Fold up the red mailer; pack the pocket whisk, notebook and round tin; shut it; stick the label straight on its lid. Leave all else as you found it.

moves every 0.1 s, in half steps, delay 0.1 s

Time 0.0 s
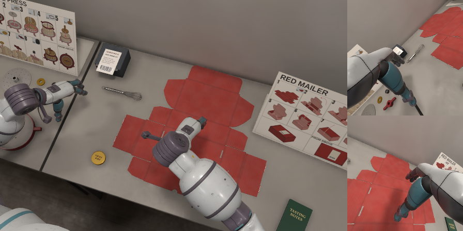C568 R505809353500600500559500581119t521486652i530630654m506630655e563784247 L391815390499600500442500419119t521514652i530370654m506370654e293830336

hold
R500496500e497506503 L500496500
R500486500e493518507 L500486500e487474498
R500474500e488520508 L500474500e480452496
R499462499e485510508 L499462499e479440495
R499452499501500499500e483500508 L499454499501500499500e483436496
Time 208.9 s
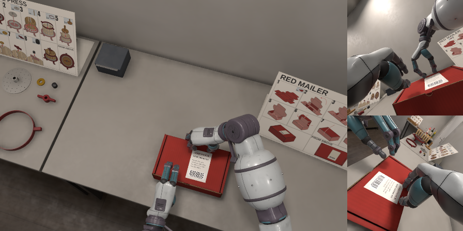C568 R519823349500600500403500525035t520529654i530586656m506582654e577797245 L491811322518557580494582443024t522464654i530420655m506420655e374845240

R496494474500504500500t501506499 L444480510t500500499i500499500m500499500e449484509
R493502468500504500500 L440478508t500503500i500497500m500497500e443480511
R495504470500504500500 L439478509t500501500i500499500m500499500e440478508
R497506479 L440480511t500504500i500497500m500496500e440474505
R499514487 L440482511t500501500i500499500m500499500e442474504
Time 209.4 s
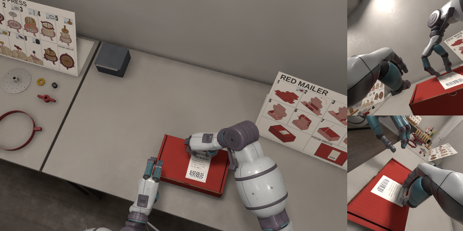C568 R518822343500600500404500527029t521533654i530582655m506582654e579799240 L476806324519557580494582443029t521466653i530417655m506417655e359840241

R497518494 L447482510t500504500i500497500m500497500e447474504
R497516494t500501500 L456484508t500501500i500499500m500499500e455478503
R498514491 L467488505t500503500i500498500m500498500
R496514487 L480496505
R495514486t504501500 L493498504
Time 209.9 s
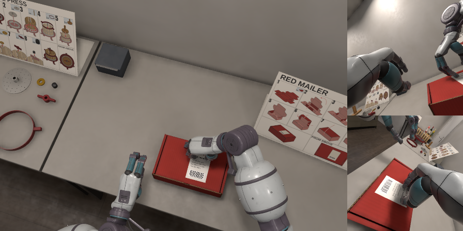C568 R518823341501600500404501528028t519533653i530582655m506582654e580800237 L463801326519557580494582443035t521469653i530415655m506414655e346834242

R494514481
R493512477t507501500
R492512470
R492512467t502500500
R491512466
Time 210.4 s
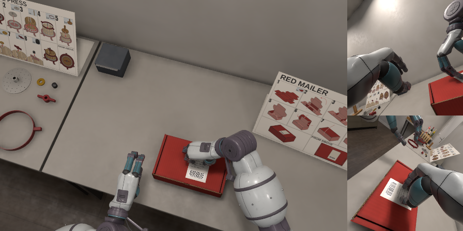C568 R516824336501600500404500528026t522535653i530581654m506582654e581801234 L462801326519557580494582443037t521471653i530414655m506413655e345833242

R491510466
R491510466
R492510467t502498500
R492508467t500499501
R491508466
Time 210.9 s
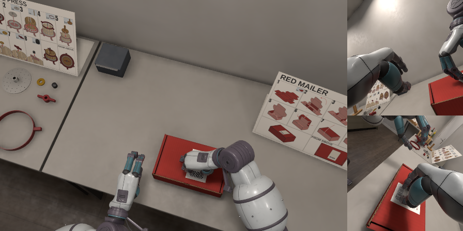C568 R514824327500600501404500528026t522535653i530581654m506582654e584803227 L462801326519557580494582443037t521471653i530414655m506413655e345834242

R493508468t500496501i500504501m500502501
R495508480t502495500i500504500m500503500
R498504491t502496500i500501500m500501500
R500496497t503494500i500502499m500503500
R503486500m500502500
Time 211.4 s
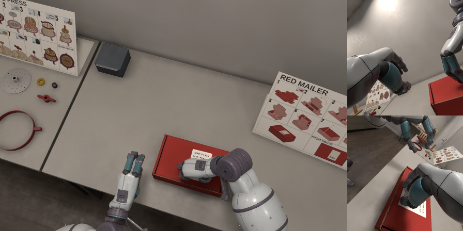C568 R512824321501600500404501528032t521532653i530585655m506584654e585804223 L462801326518557580494582443037t521471653i530414655m506413655e345834242

R504476502t500497500i500502500m500503500
R508474500t499500500m500501500
R527472494t499501500
R547468490
R562466488
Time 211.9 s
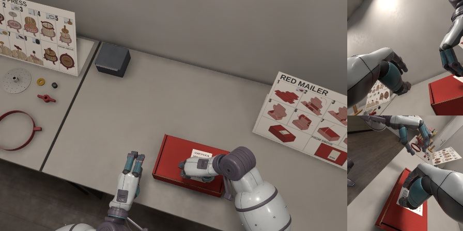C568 R515818321500600500404500528038t522528653i530587655m506587654e587801224 L462801327519557580494582443037t521471653i530414655m506413655e345834242

R563466486
R565466485
R563464486
R566464487
R566464487
